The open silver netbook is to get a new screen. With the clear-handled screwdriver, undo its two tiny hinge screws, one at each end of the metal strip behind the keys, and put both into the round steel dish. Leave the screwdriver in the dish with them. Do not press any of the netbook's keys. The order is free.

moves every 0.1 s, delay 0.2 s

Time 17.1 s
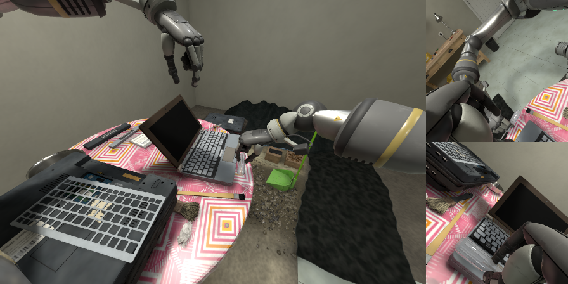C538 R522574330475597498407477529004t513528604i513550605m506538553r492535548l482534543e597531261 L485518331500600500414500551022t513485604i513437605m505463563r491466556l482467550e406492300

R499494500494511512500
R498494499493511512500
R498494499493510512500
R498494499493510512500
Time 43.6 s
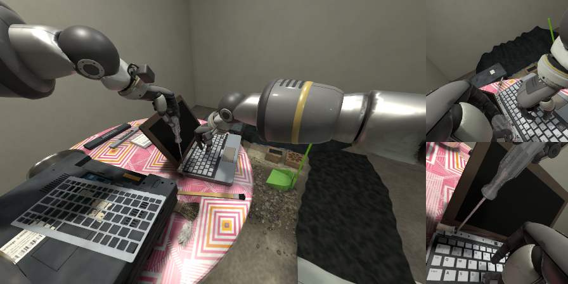C538 R492576343500600500429500570006t513526605i513553605m505536563r492534556l482533550e568519278 L473546337526596493465502406006t514473604i513447605m506462553r491464547l482465542e382505281

L501502502499519500500
L500501501500519500500
L500501501500520500500
L500501501499520500500
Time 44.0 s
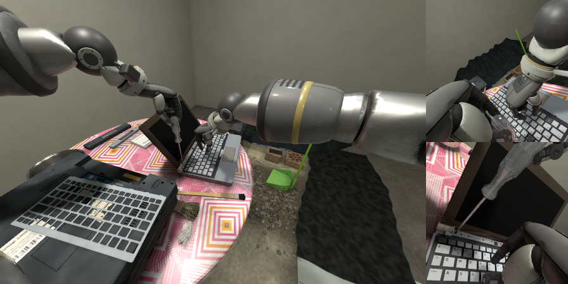C538 R492576343500600500429500570006t513526605i513553605m505536563r492534556l482533550e568519278 L473546338522596486440502420006t514473604i513447605m506462553r491464547l482465542e383507283

L501501501499519500500
L501502500500519500500
L501502500500519500500
L501501501499519500500
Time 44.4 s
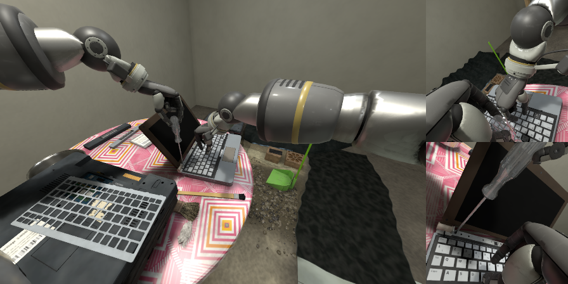C538 R492576343500600500429500570006t513526605i513553605m505536563r492534556l482533550e568519278 L473546338517596480419502441006t512473604i513447605m506462553r491464547l482465542e385506286

L501501501499520500500
L501501500500520500500
L501501500500519500500
L501501500500519500500t501485495
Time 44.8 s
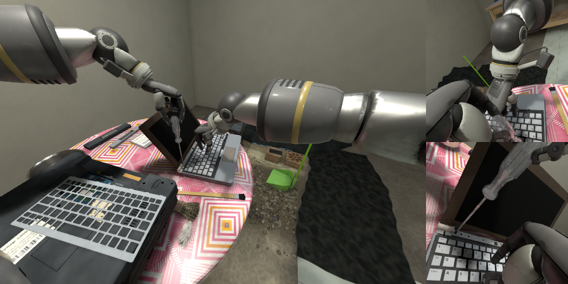C538 R492576343500600500429500570006t513526605i513553605m505536563r492534556l482533550e568519278 L473546338510596475405502468006t512473604i513447605m506462553r491464547l482465542e390503290

L501501500499514500500
hold
L500501500500501500500
L500501500
